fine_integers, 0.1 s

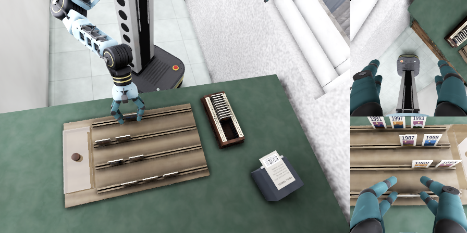R 316 -581 66, 41 -40 -82, -70 -71 0, 45, tips 19 -31 131, 19 31 131, -19 32 131, -19 -32 132. L 494 -4 335, 0 0 -100, 0 -100 0, 112, tips 19 66 131, 19 -66 131, -19 -66 131, -19 66 131. Base. Camera 556 -771 759, -14 38 -92, 84 54 10
31649,-58131,6589,25843,-10657,8139,4529,1858,-3061,13076,1857,3087,13093,-1857,3173,13109,-1857,-3180,13162,49367,-413,33544,-31396,0,40,11170,1857,6610,13104,1857,-6607,13105,-1857,-6607,13104,-1857,6614,13101,0,0,0

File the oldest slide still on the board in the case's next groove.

31622,-58131,7404,25858,-10649,8153,4575,1858,-3009,13070,1857,3166,13091,-1857,3074,13105,-1857,-3012,13176,49351,-418,33557,-31406,0,23,11170,1857,6610,13104,1857,-6607,13105,-1857,-6607,13104,-1857,6614,13101,9,15,3
